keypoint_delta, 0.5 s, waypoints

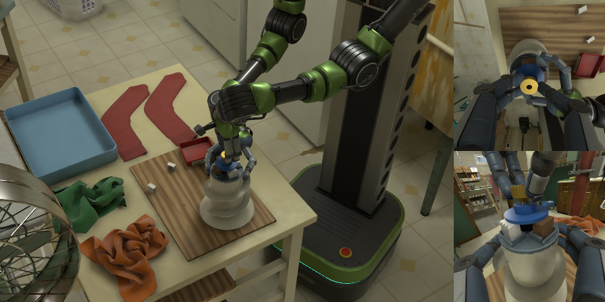R -4 1152 1110, -23 17 -96, -97 0 23, 81, tips 0 -49 145, 12 48 146, -12 49 146. L -5 1078 1103, 1 100 0, -38 0 93, 18, tips 0 20 144, 12 -15 146, -12 -15 146. Base. Camera 1309, 0 70 72, 100 0 0

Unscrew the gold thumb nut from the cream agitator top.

R501502501486503503515503496t500532497i500476498m500476497 L500499500491499467508500535t500491497i500510497m500508497 B500500500
